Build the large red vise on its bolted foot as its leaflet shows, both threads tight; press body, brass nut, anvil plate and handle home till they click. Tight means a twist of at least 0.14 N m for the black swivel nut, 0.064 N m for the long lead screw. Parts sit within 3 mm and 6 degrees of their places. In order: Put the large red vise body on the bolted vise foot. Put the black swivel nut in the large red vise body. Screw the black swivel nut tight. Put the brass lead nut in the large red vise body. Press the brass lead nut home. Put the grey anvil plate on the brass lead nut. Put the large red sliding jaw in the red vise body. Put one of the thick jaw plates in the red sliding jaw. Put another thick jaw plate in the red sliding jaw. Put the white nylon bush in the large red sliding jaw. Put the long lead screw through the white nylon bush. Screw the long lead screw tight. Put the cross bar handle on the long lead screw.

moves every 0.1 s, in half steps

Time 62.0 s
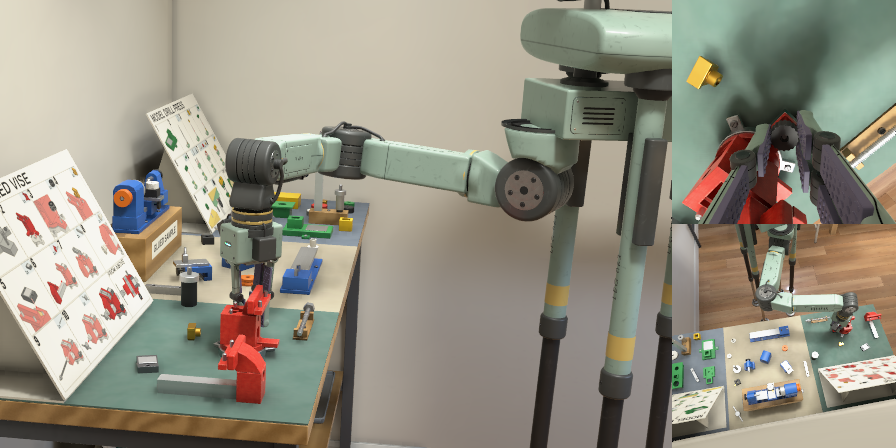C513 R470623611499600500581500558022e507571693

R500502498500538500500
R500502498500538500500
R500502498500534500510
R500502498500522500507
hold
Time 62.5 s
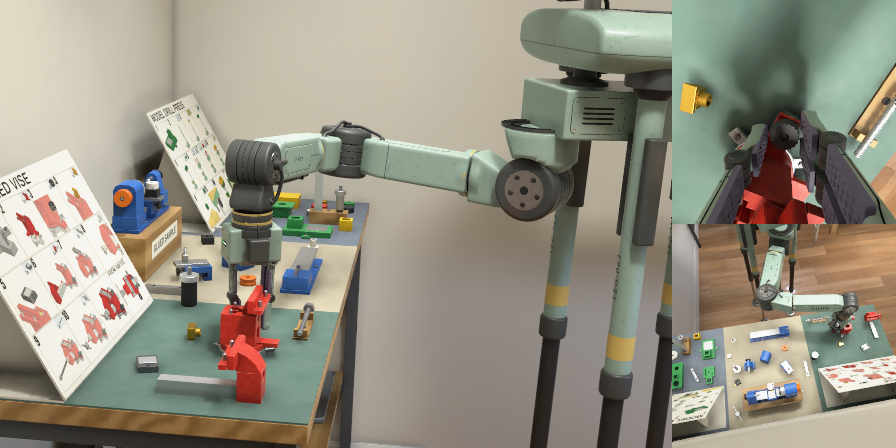C513 R470624611499600500594500534029e507570693

hold
R500500502498500500500
R500500502492500499500
R500498502484500498500
R500498502480500497500
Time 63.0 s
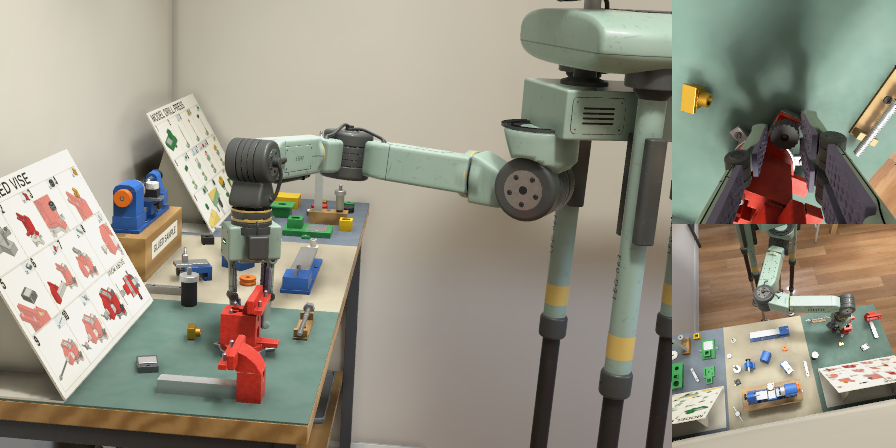C513 R470623611501600493594502534029e508572696

R499498504482492497500e514530528
R500500502490454502500
R500500500495414509500
R500500500496396514500
R500500500498392516500
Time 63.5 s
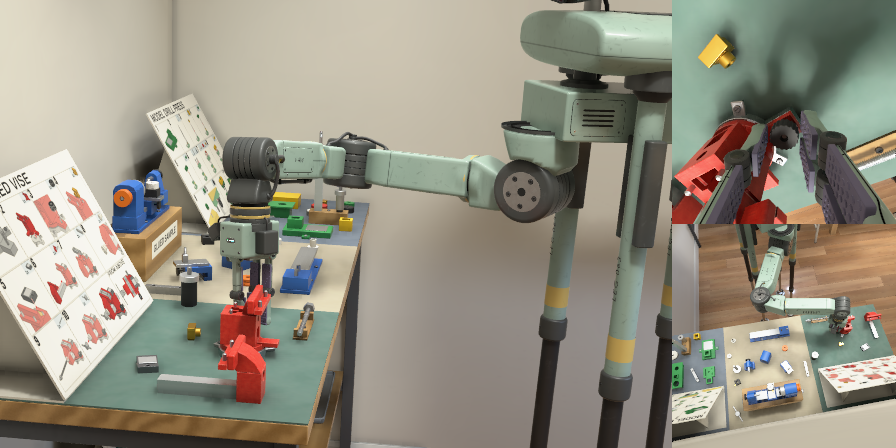C513 R470623612502599486556510582029e510577699

R500500500498390516500
R500500500498404514491
R500500500500482502500e502508498
R500500500501562492500
R500500500502602486500
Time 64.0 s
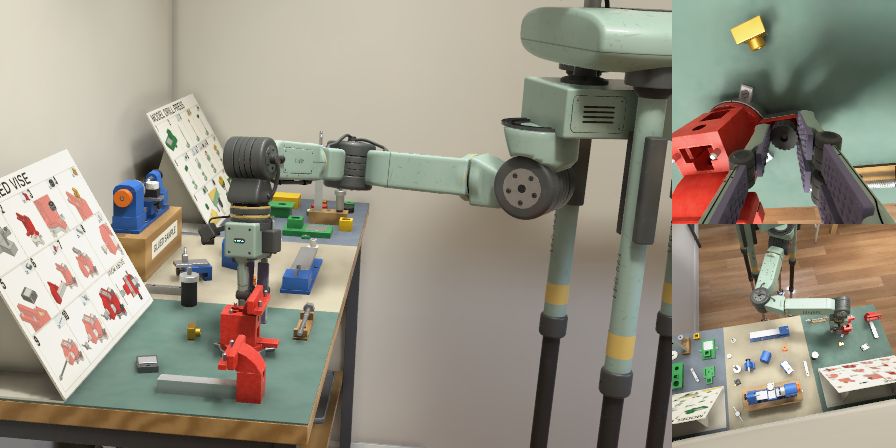C513 R470623612502599486540512591024e510578699

R500502500502606484500
R500502500502584488500
R500502500501552492500
R500500500501540494500
R500500500501538494500
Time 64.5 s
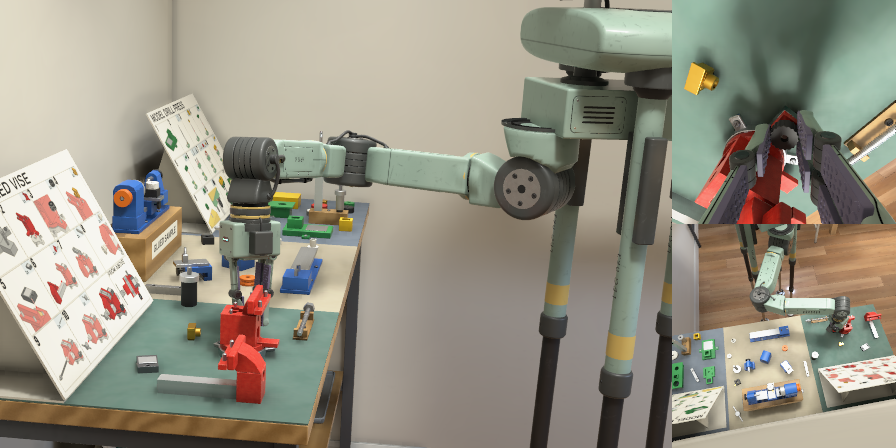C513 R470623612502599486586506550023e510576700

R502500500501536494500
R502500500501542494500e500502500
R500500500501568490500
R500500500502580488506
R502500500501516496500
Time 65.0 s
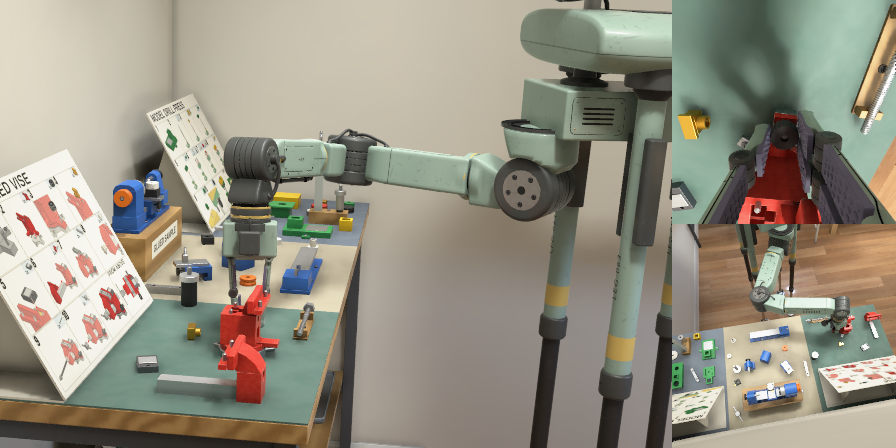C513 R470623612502599486600499502027e510576700

R500500500499438508500
R500500500498396514500
R500500500498388516500e499512496
R500500500498388516500
R500500500498386516500
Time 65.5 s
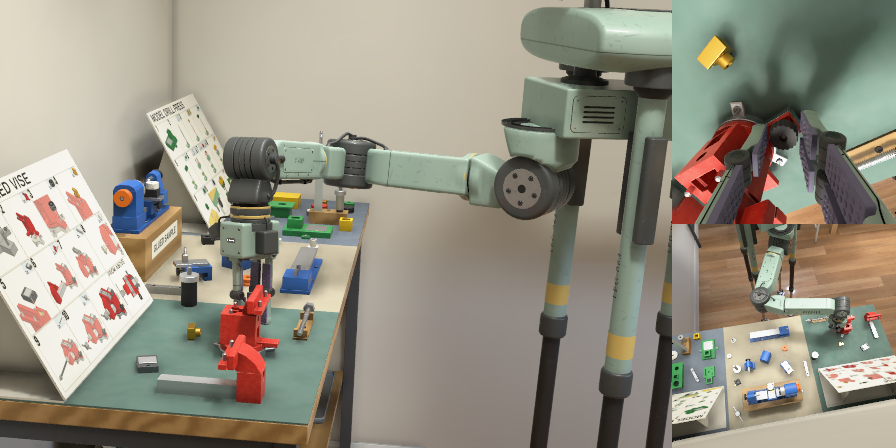C513 R470623612502599486556510582029e510577699

R500500500498388516500
R500500500498404514492
R500500500499480504500e500508500
R500500500501562492500
R500500500502604484500
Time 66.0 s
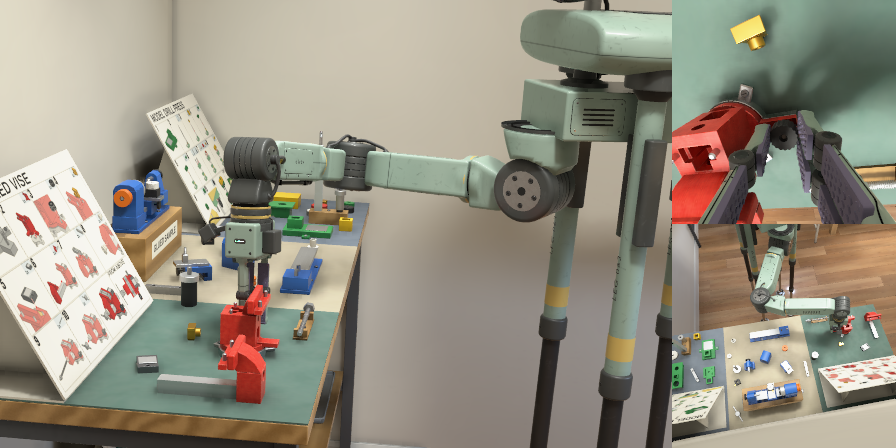C513 R470623612502599486541512591024e510578699

R500500500502612484500
R500500500502612484497
R500500500502614484500e500494500
R500500500502614484500
R500500500502600486506
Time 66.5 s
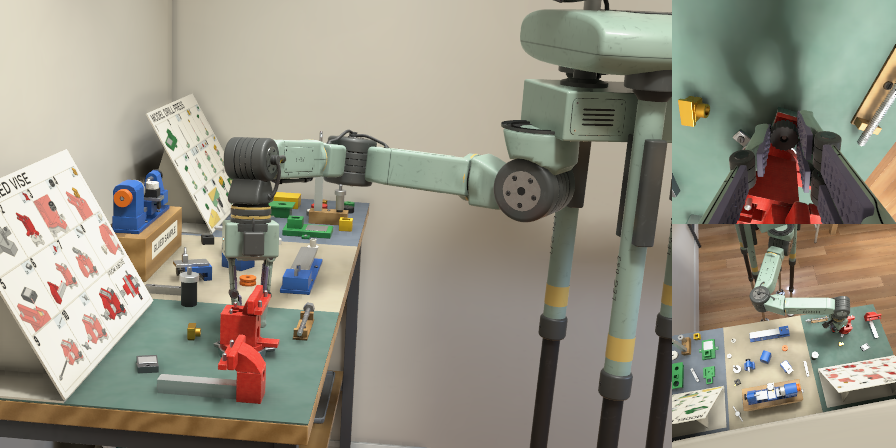C513 R470623612501599486599500511024e510576700

R500498500501550492500
R500500500500496500500
R500500500499468504500
R500500500499462504500
R500500500499462504500
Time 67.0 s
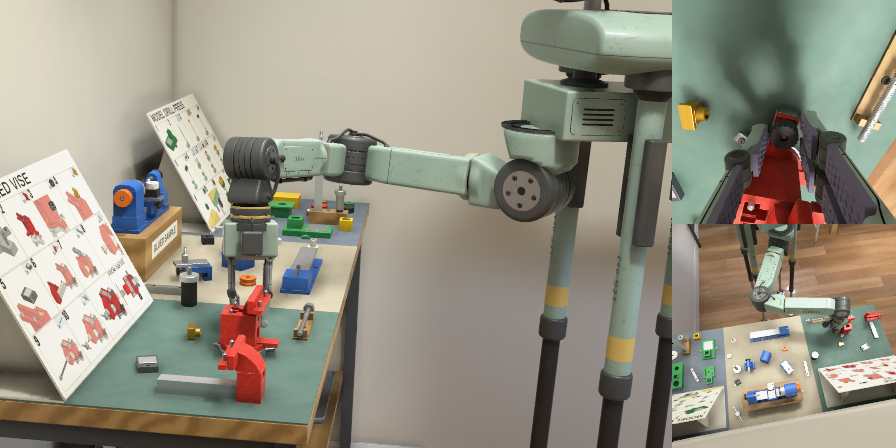C513 R470623612502599486598501519029e510575700

R500500500499456506500
R500500500499432510500e500512498
R500500500498406514500
R500502500498390516500
R500500500498390516500
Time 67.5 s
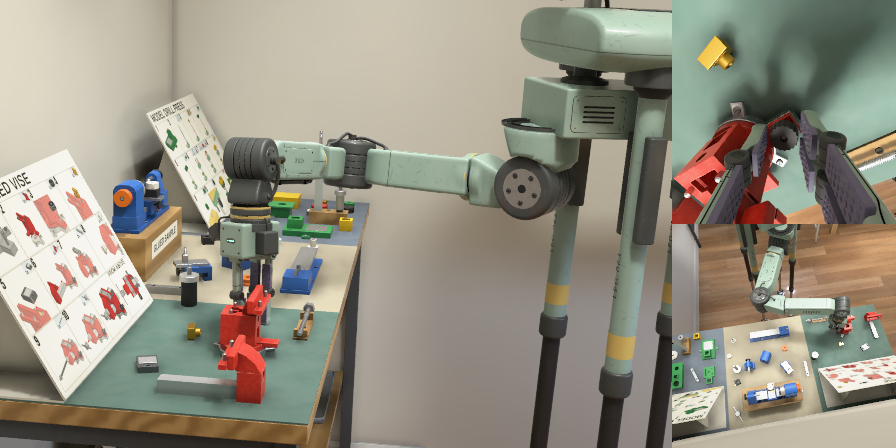C513 R470623612502599486556510582029e510577699

R500498500498390516500
R500500500498404514492e500510500
R500500500500480502500
R500500500501562490500
R500498500502606484500
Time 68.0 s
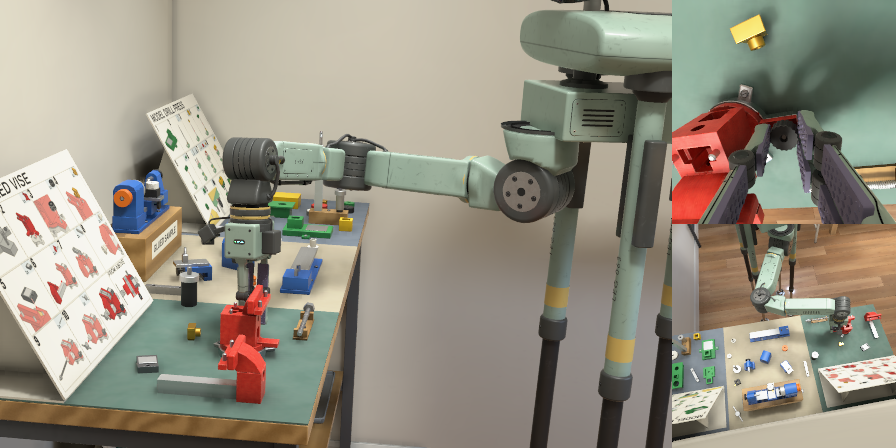C513 R470623612502599486541512590024e510578699

R500498500502612484500e500494500
R500498500502612484497
R500500500502606486500
R500500500502582488500
R500500500501554492500
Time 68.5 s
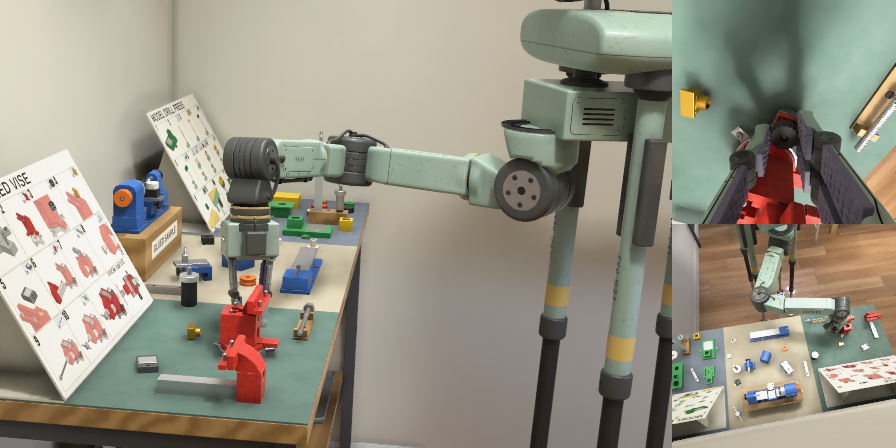C513 R470623612502599486597502525023e510576700

R502500500501540494500e502502502
R502500500501536494500
R502500500501536494500
R502500500501526496506
R502500500500476502500
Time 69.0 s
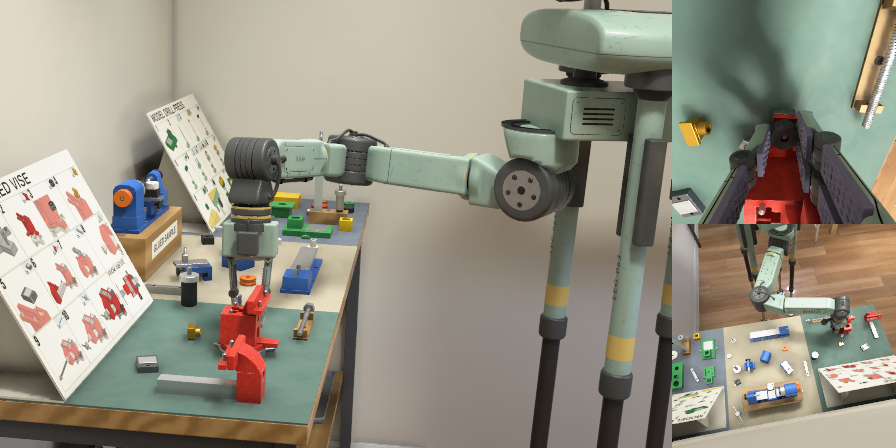C513 R470623612501599486600498499025e510576700

R500500500499420510500
R498500500498394514500
R500500500498390516500e499512496
R500500500498388516500
R500500500498388516500
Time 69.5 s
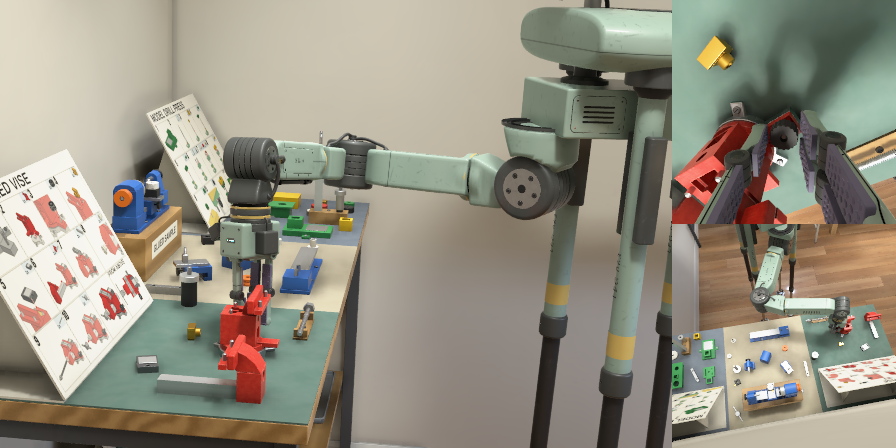C513 R470623612502599486557510582029e510578700

R500500500498388516500
R500500500498394516500e500510500
R500500500499434510500
hold
R500498500
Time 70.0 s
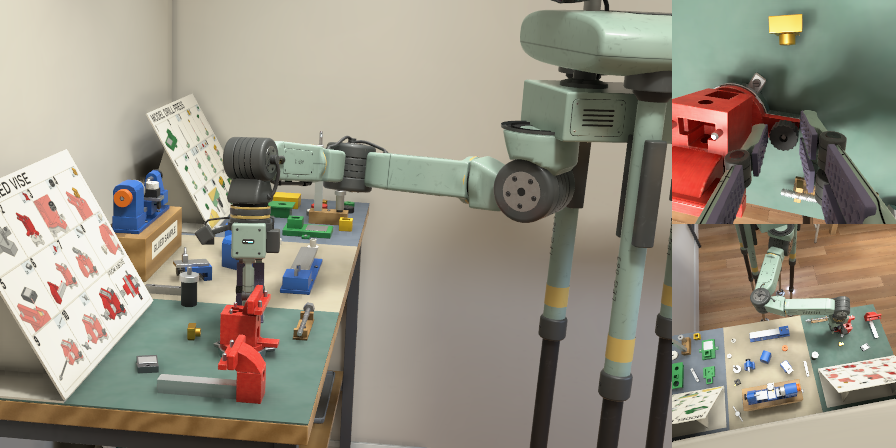C513 R470623612502599486499514599029e510579699

R500500500500500500500
R500500500
R500500500500508498492
R500500500501546492500
R500500500502586488500
R500500500504610486500
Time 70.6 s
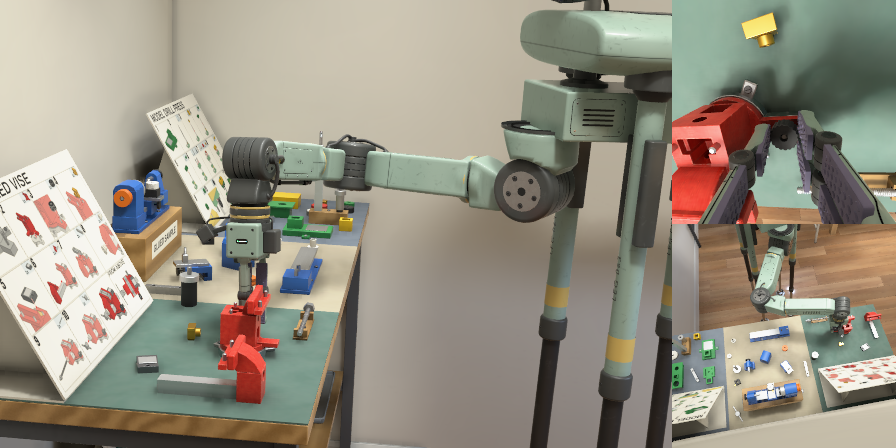C513 R470623612502599486531513594024e510578699

R500500500502612484500e500494500
R500500500502612484497
R500500500502608484500
R500500500502582488500
R500500500501552492500e502502502
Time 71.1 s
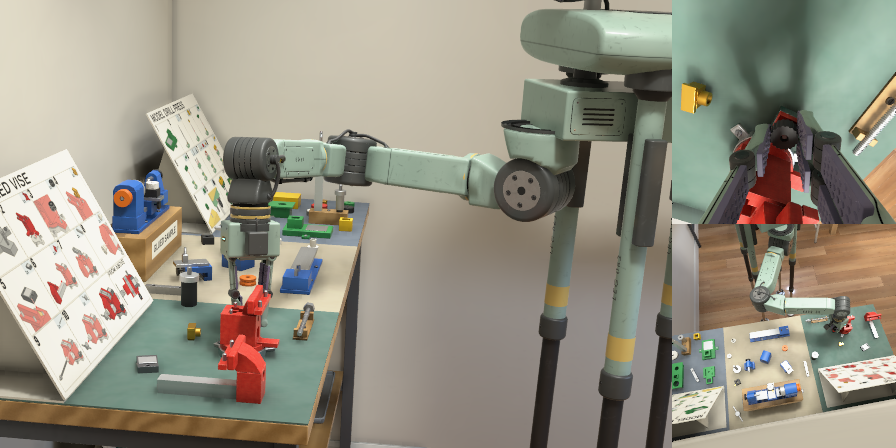C513 R470623612502599486595502530023e510576700

R500500500501540494500
R502500500501538494500
R502500500501538494500
R500500500501526494506
R500500500500474502500
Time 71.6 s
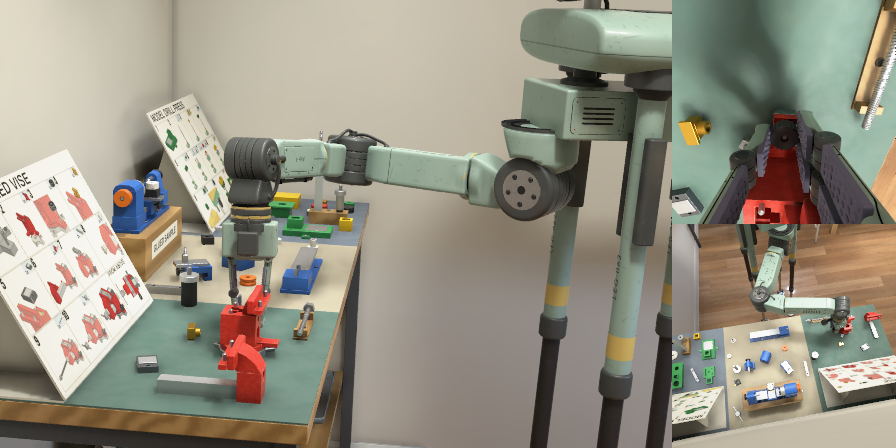C513 R470623612502599486600498496024e510575700

R500498500499424510500
R500498500499424510500
R500500500499448508500
R500502500499460506500
R500500500499464504500e500508500
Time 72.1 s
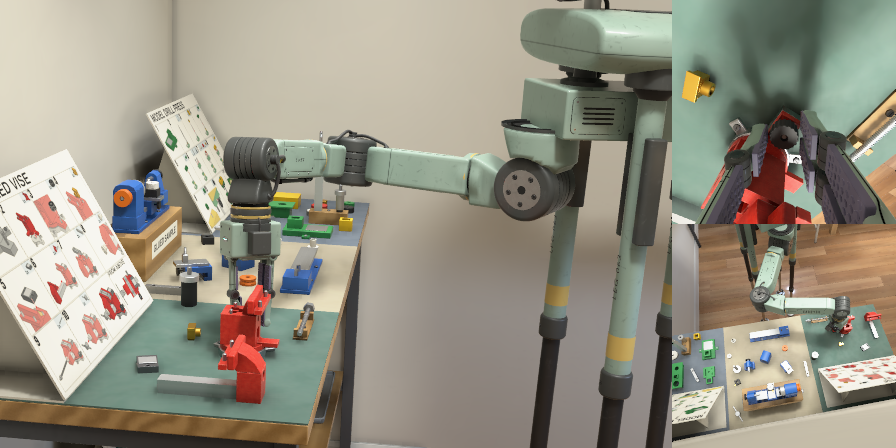C513 R470623612502599486587505548029e510576700

R500500500499462504500
R500500500499458506500
R500500500499434510500
R500500500498406514500
R500500500498390516500
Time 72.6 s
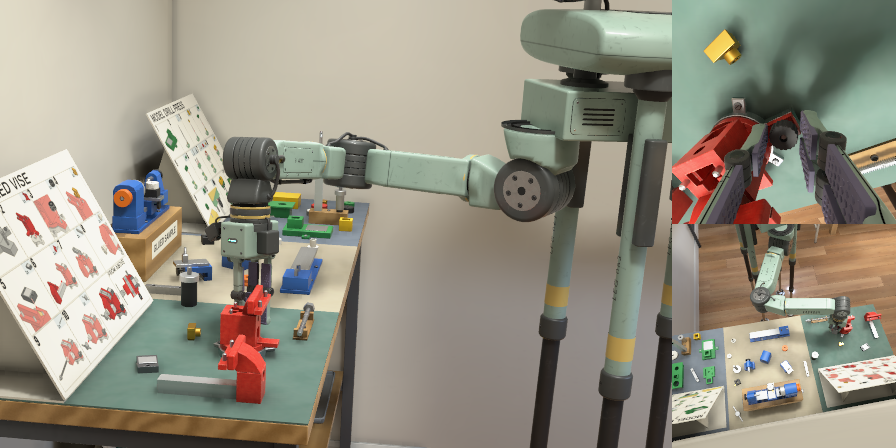C513 R470623612502599486548511587029e510577699

R500500498498402514492e500512498
R500500498500482502500
R500500500501564490500
R500500500502604486500
R500500500502610484500
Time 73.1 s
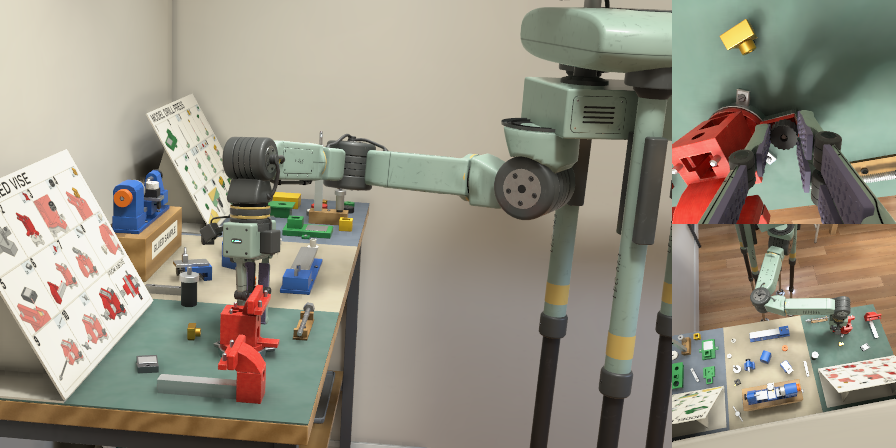C513 R470623612502599486550511586024e510578699

R500500500502612484497
R500500500502614484500
R500500500502614484500e500500500
R500500500502602484505
R500500500501550492500
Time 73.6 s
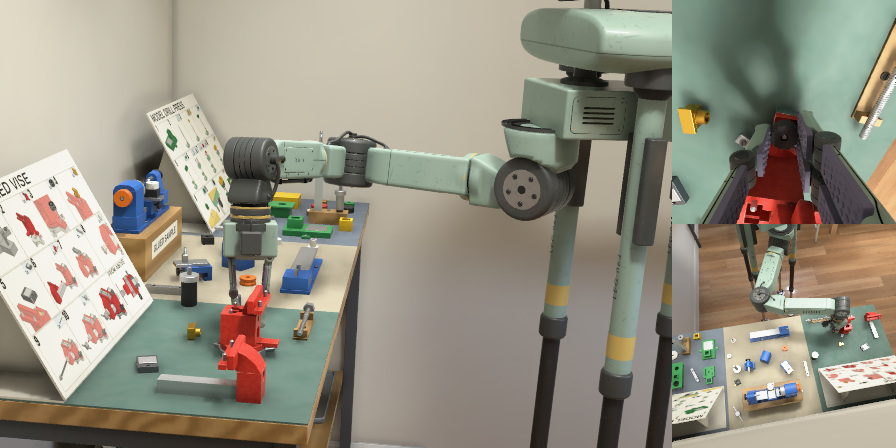C513 R470623612502599486600498503024e510576700

R500500500500496500500
R500500500499468504500
R500500500499462506500
R500500500499462506500
R500500500499458506500
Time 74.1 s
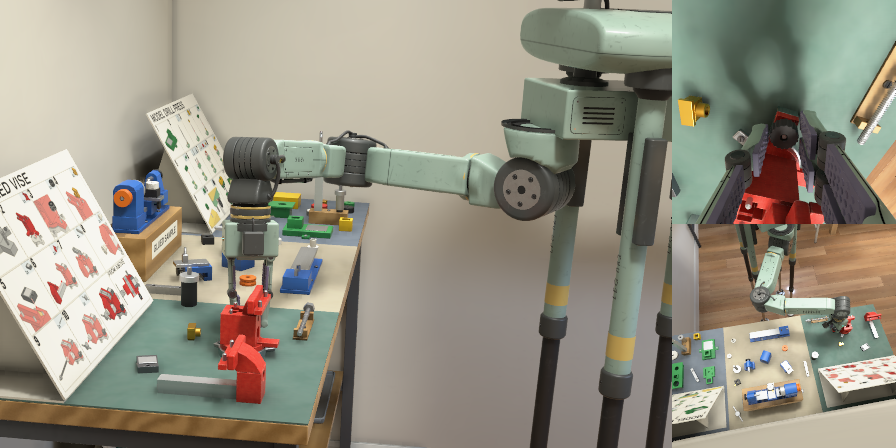C513 R470623612502599486597501523028e510576700

R500500500499432510500
R500500500498406514500
R500500500498392514500
R500500500498390516500e499512496
R500500500498390516500
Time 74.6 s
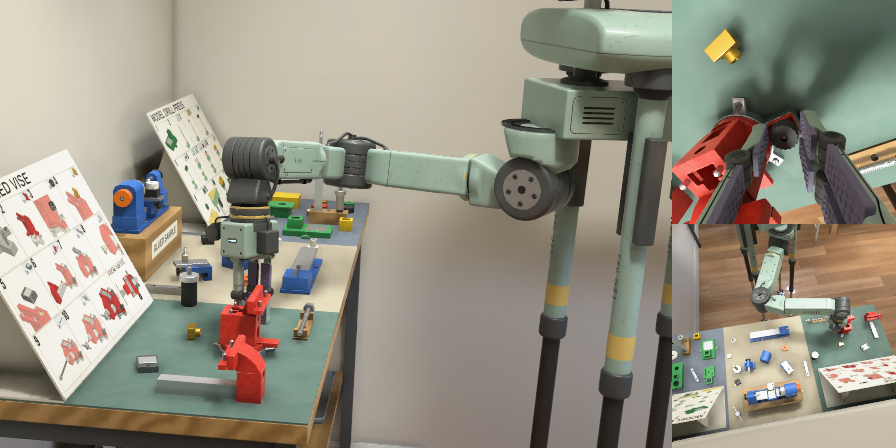C513 R470623612502599486548511587028e510578699

R502500500498402514492
R500500500500480502500
R500500500501562492500
R500500500502602486500
R500500500502614484500e500500500
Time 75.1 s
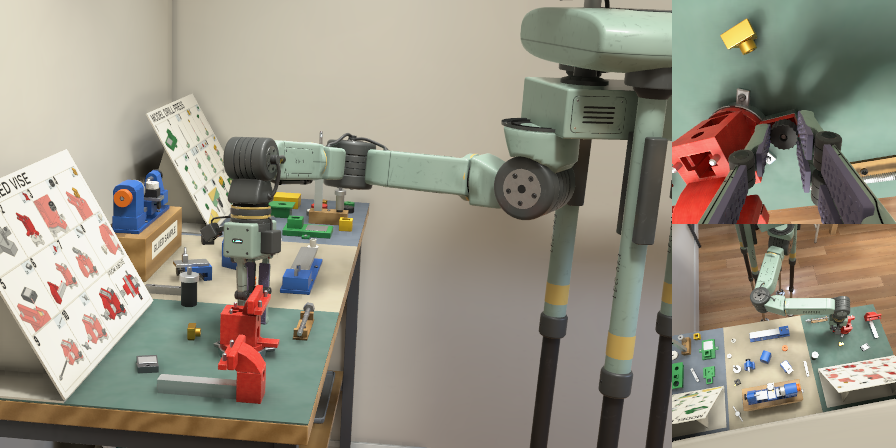C513 R470623612502599486550511586024e510577699

R500500500502614484500
R500500500502612484500
R500500500502612484500
R500500500502596486510
R500500500501522496505
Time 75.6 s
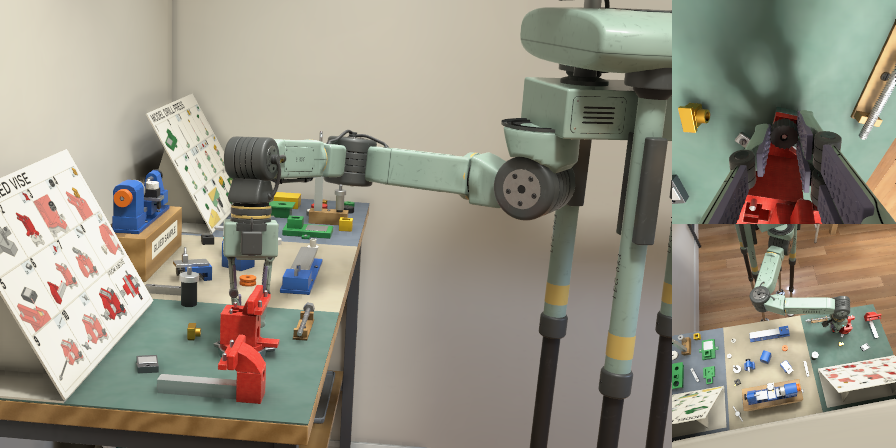C513 R470623612501599486600499504023e510576700

R500500500499442506500
R500500500499428510500
R500500500499446508500
R500500500499460506500
R500500500499462504500
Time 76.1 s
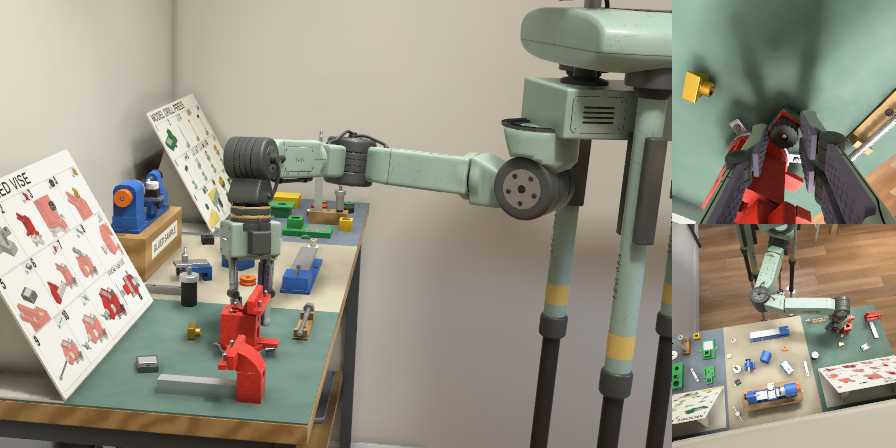C513 R470623612502599486587505548029e510576700

R500502500499462504500e500510500
R500500500499458506500
R500500500499434510500
R500498500498406514500
R500500500498390516500
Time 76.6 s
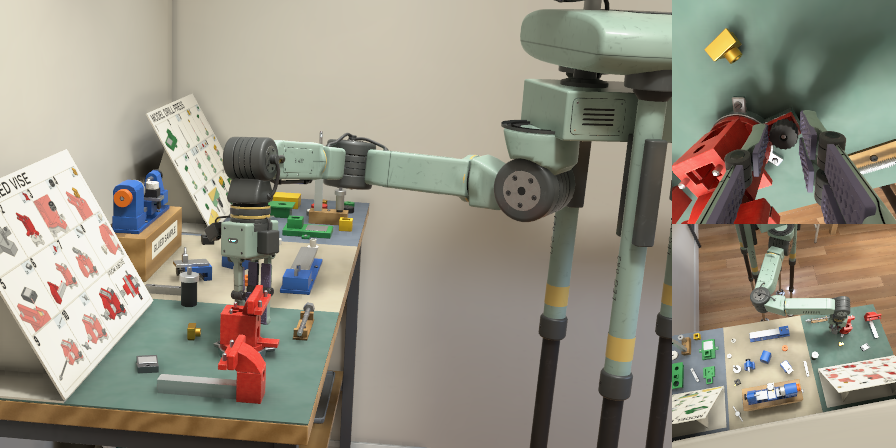C513 R470623612502599486547511588029e510578699

R500500500498404514492
R500500500500482502500e500506500
R500500500501562490500
R500500500502604486500
R500500500502612484500
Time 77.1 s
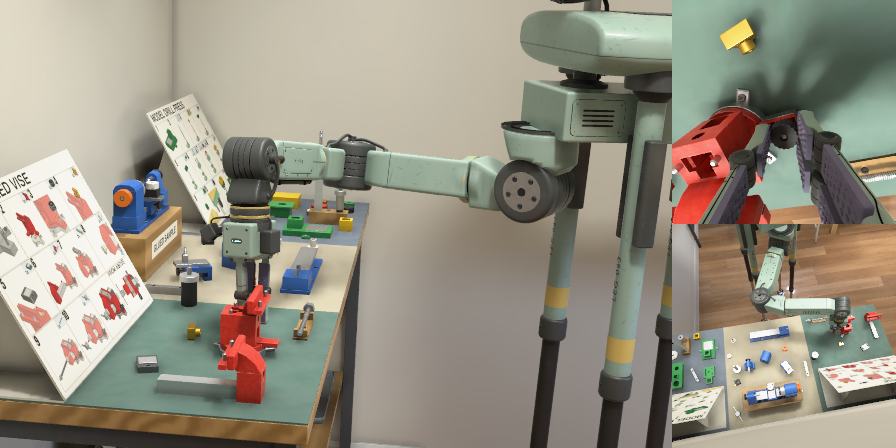C513 R470623612502599486551511586023e510578699

R500500500502612484500e502496500
R500500500502606484500
R500500500502580488500
R500500500501552492500
R502500500501540494500
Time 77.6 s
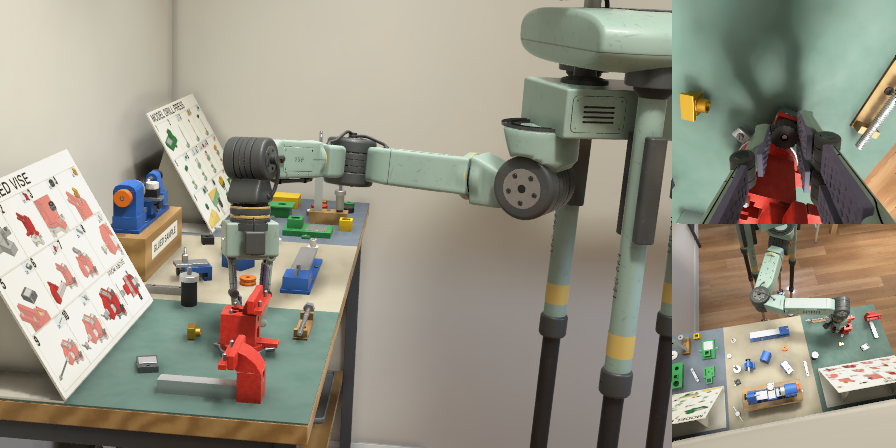C513 R470623612502599486598501522023e510576700

R502500500501538494500
R502500500501536494500
R502500500501526494506
R502500500500476502500
R500500500499424510500e499510496
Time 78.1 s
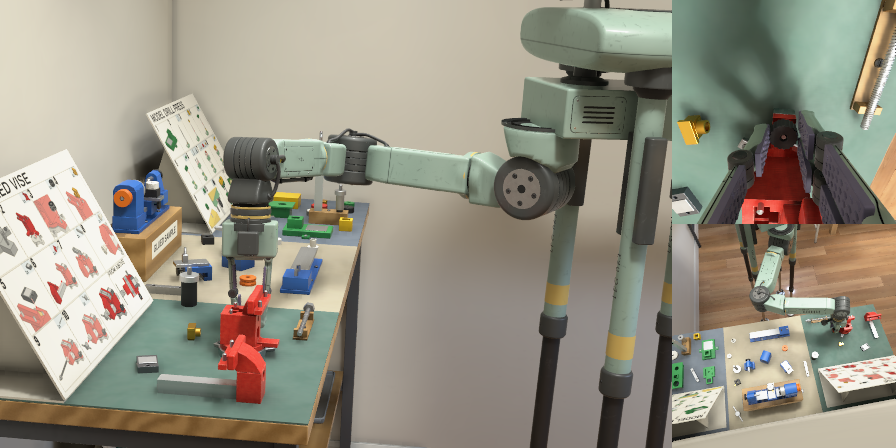C513 R470623612502599486600499505028e510575700

R498500500499424510500
R500500500499446508500
R500500500499460506500
R500500500499462506500
R500500500499464504500
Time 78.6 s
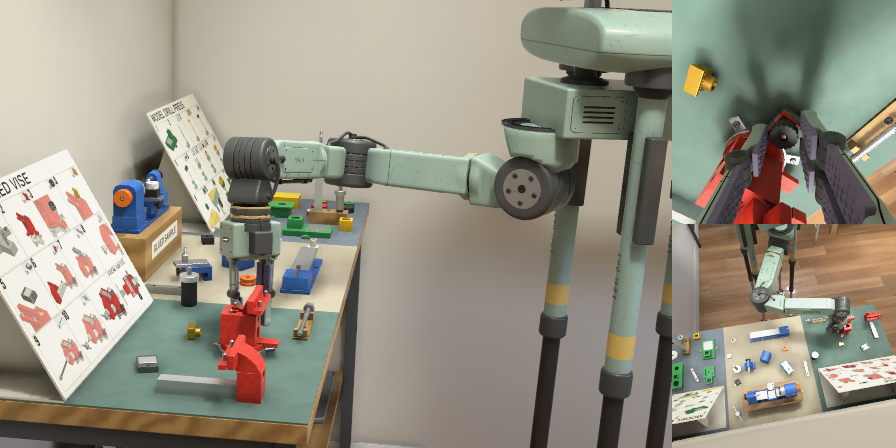C513 R470623612502599486583506555029e510577700

R500500500499460506500
R500500500499434510500
R500500500498406514500e500510500
R500500500498392516500
R500500500498396514500
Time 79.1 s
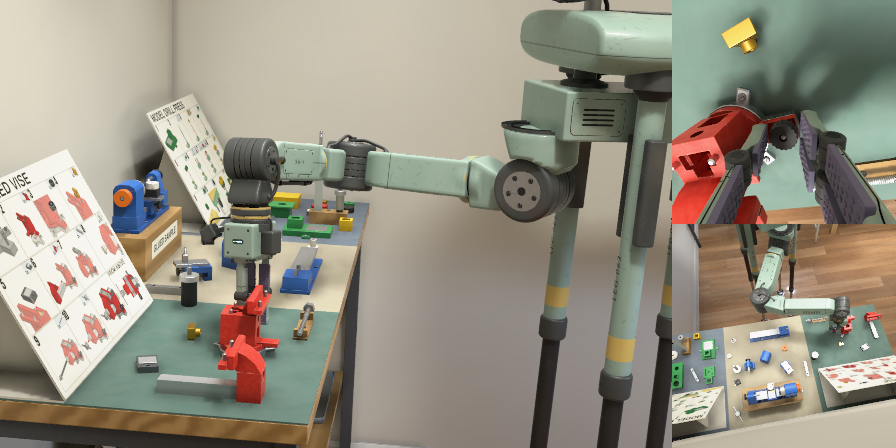C513 R470623612502599486528513595029e510579699

R500498500499434508500
R500500500499476504500
hold
hold
R500500500501546492492
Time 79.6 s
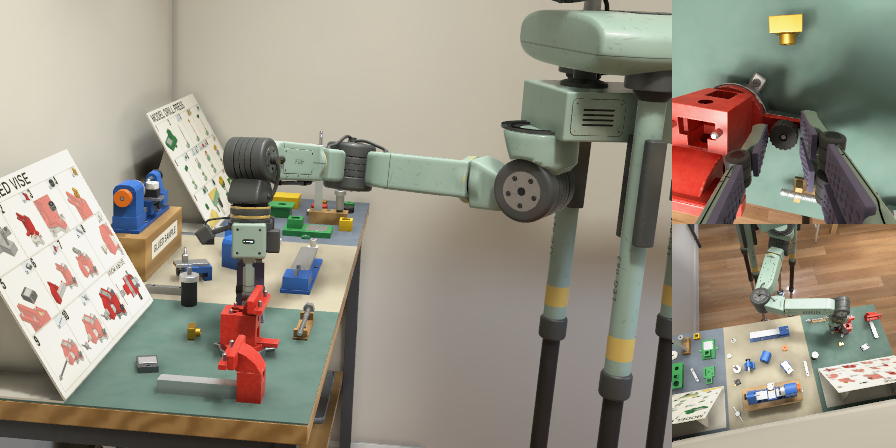C513 R470623612502599486498514599029e510579699

R500500500502592486500e500498500
R500500500502610484500
R500500500502614484500
R500500500502612484500
R500500500504612484497e500498500
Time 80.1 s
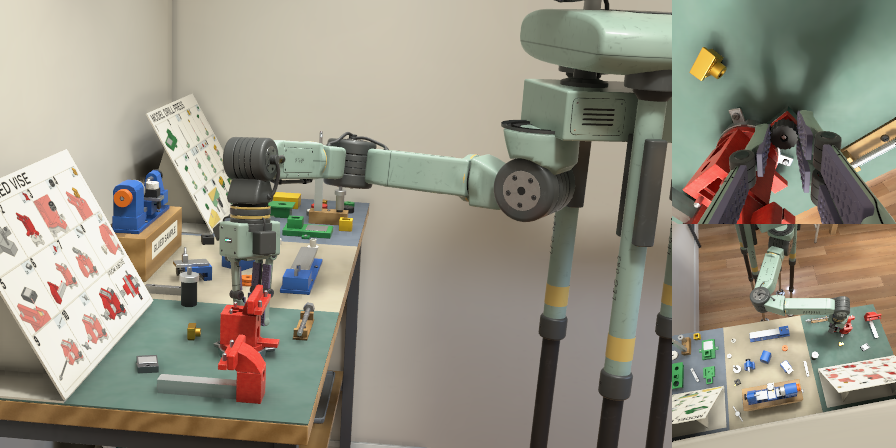C513 R470623612502599486581507558023e510577700

R500500500504612484500
R500498500502602484506
R500498500499552492500
R500500500500494500500
R500500500499468504500
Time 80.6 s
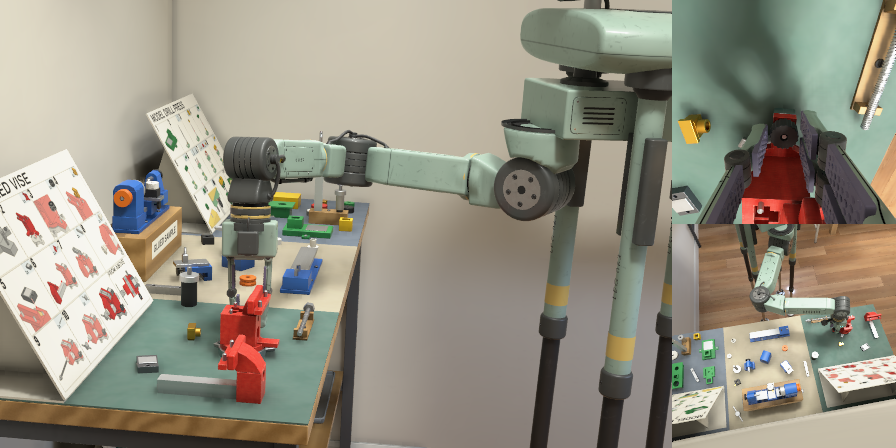C513 R470623612502599486600498502029e510576700

R500500500499464504500
R500500500499464506500
R500500500499456506500
R500500500499432510500
R500500500498406514500
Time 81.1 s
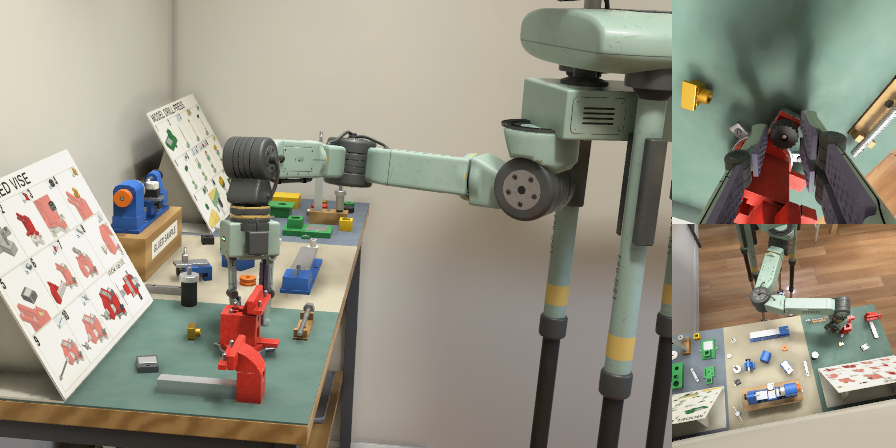C513 R470623612502599486589504545029e510577699

R500500500498392516500
R500500500498388516500e499512496
R500500500498390516500
R500500500498402514492
R500500500500478502500
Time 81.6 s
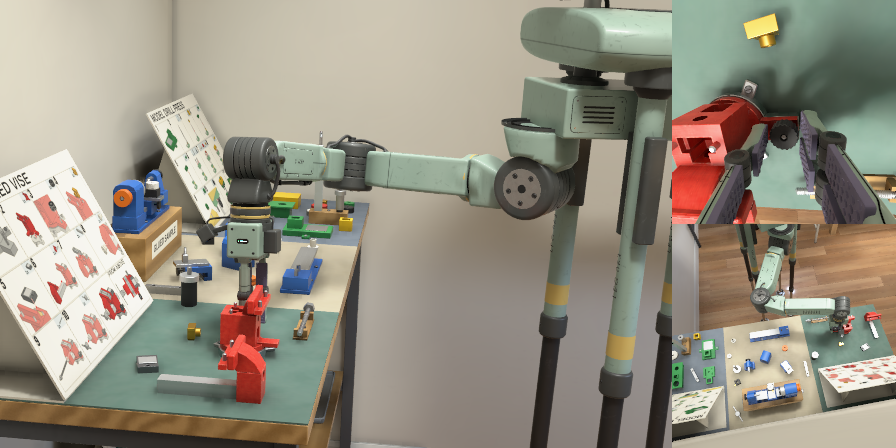C513 R470623612502599486512514598028e510578699

R500500500501562490500
R500500500502604486500
R500500500502612484500e500500500
R500500500502612484497
R500500500502612484500
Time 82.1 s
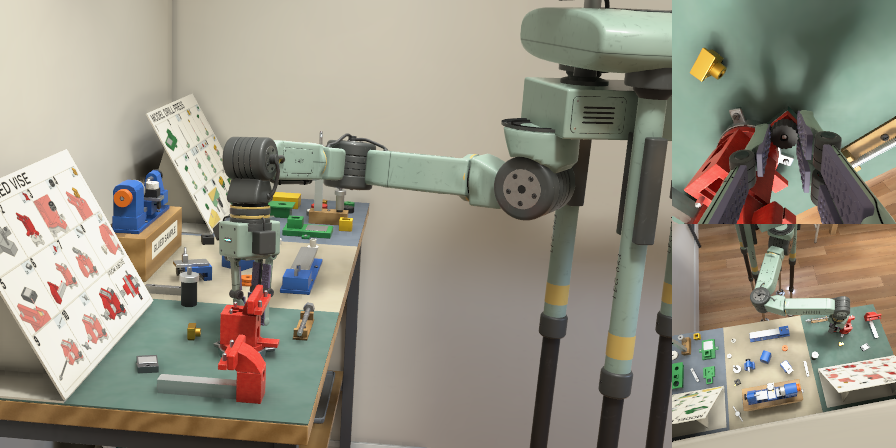C513 R470623612502599486582507558023e510578699

R502500500502610484500
R502500500502604484506
R500500500501552492500
R500500500500496500500
R500500500499468504500
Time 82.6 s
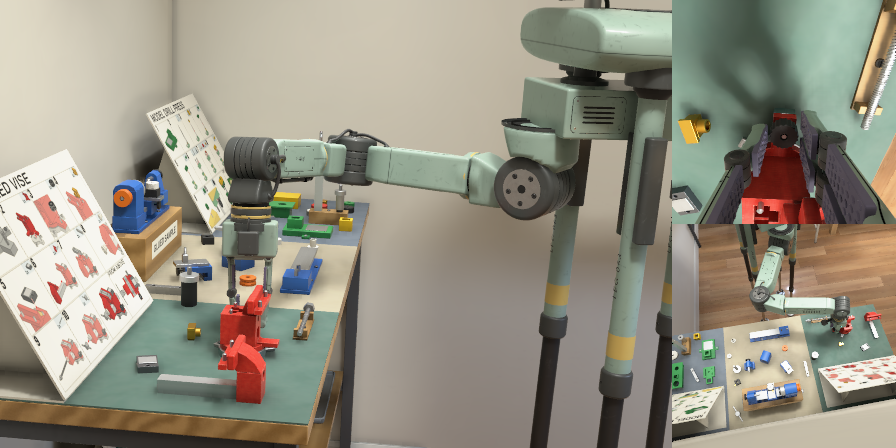C513 R470623612502599486600499502029e510576700

R500500500499462504500
R500500500499462504500
R500500500499458506500
R500500500499432510500e500512500
R500500500498404514500
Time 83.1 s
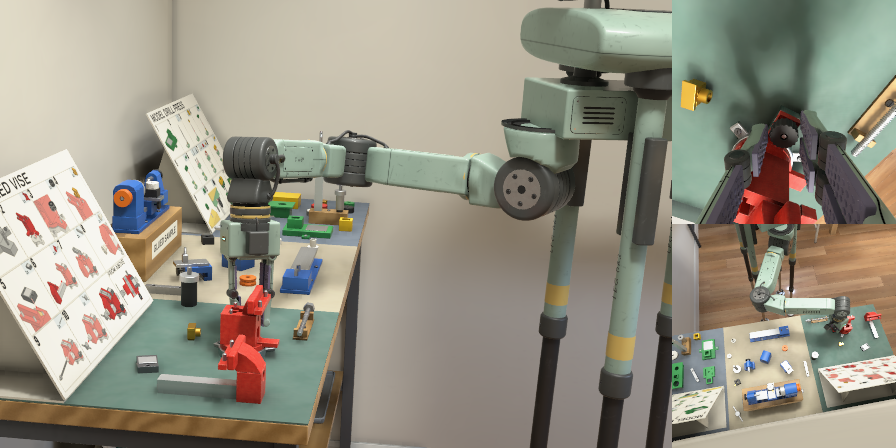C513 R470623612502599486589504545029e510577700

R500500500498392516500
R500500500498388516500
R500500500498390516500
R500500500498404514492
R500500500499480504500
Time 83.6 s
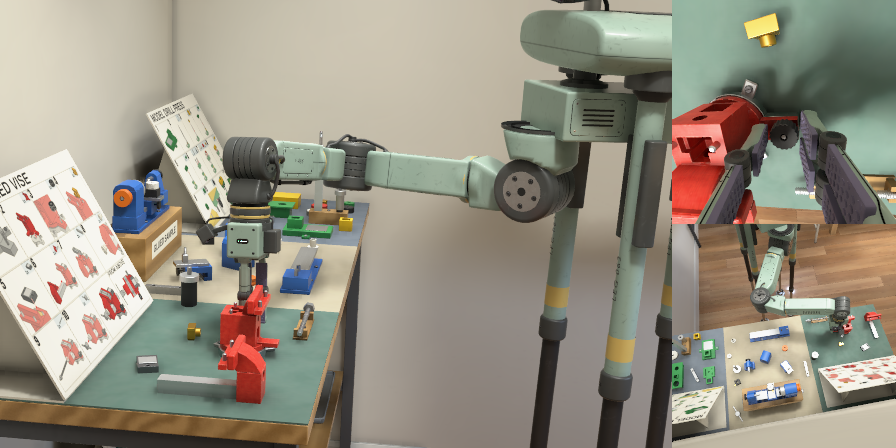C513 R470623612502599486512514598028e510578699

R500500500501562492500e500500500
R500500500502604484500
R500500500503614482500
R500500500502610484497e500494500
R500500500502606486500
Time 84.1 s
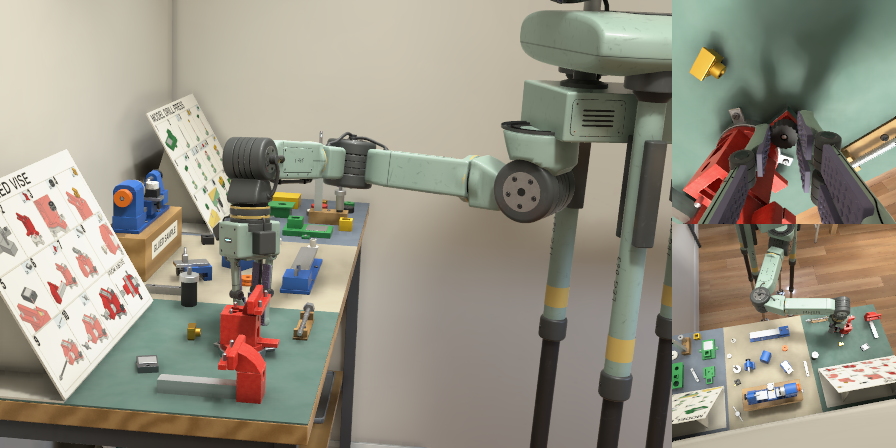C513 R470623612502599486581507558023e510577700

R500500500502582488500
R500500500501554492500
R500500500501540494500
R500500500501536494500
R500500500501536494500e498502498
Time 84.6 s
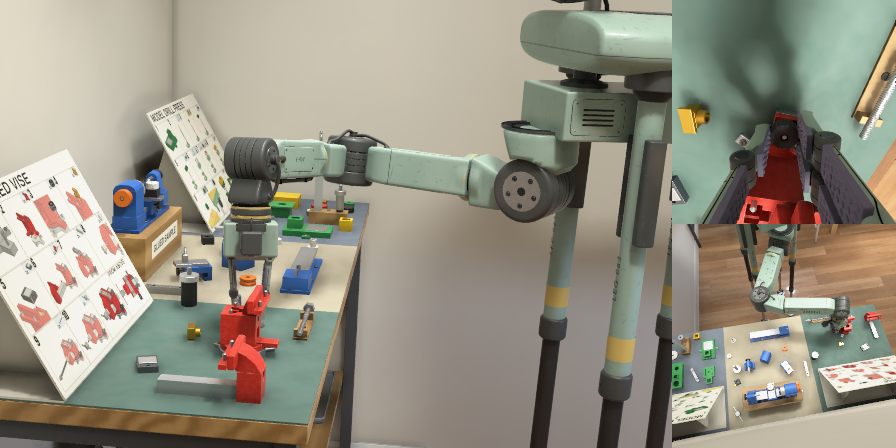C513 R470623612502599486600500508023e510576700

R500500500501528494506
R500498500500476502500
R500498500499424510500
R502500500499424510500
R500502500499448508500
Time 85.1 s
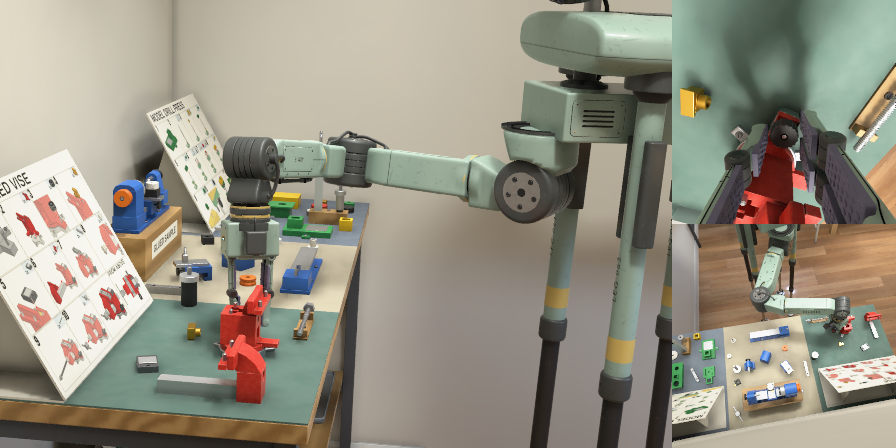C513 R470623612502599486594503535029e510577700

R500500500499460506500
R500500500499464506500
R500500500499464506500
R500500500499458506500
R500500500499434508500
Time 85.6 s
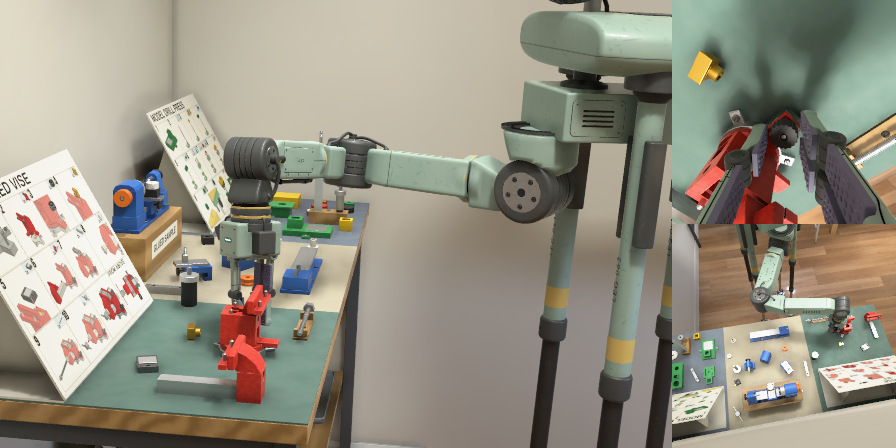C513 R470623612502599486574508567029e510577700

R500500500498406514500
R500500498498392516500e499514496
R500500500498404514492
R500500500500478502500
R500502500501564490500
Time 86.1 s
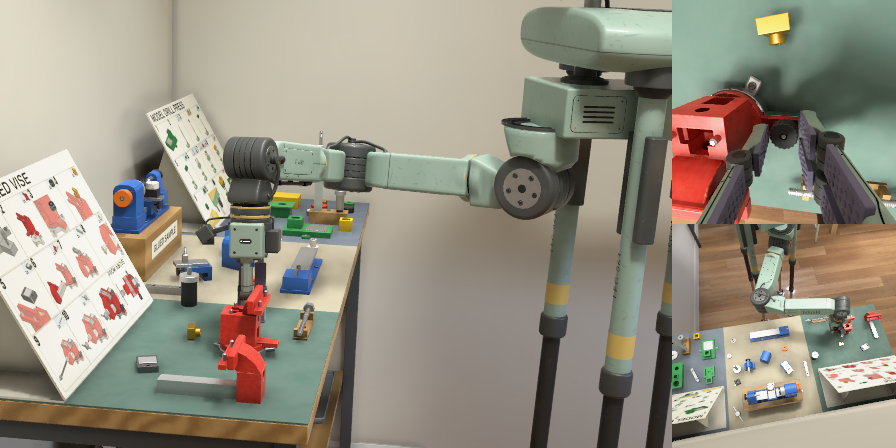C513 R470623612502599486515513598025e510579699

R500500500502604486500
R500500500502610484500
R500500500502610484497
R500500500502608484500e500498500
R500500500502580488500
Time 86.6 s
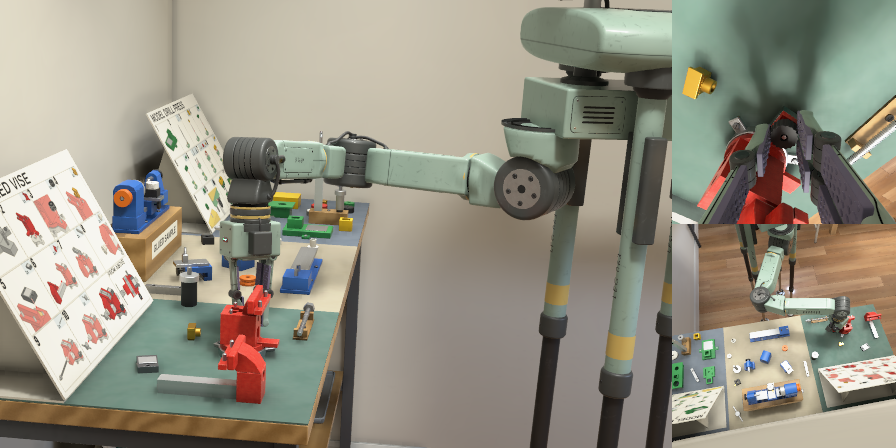C513 R470623612502599486591504541023e510577700

R500500500501552492500
R500498500501540494500
R500498500501538494500
R500498500501536494500
R500498500501532494506
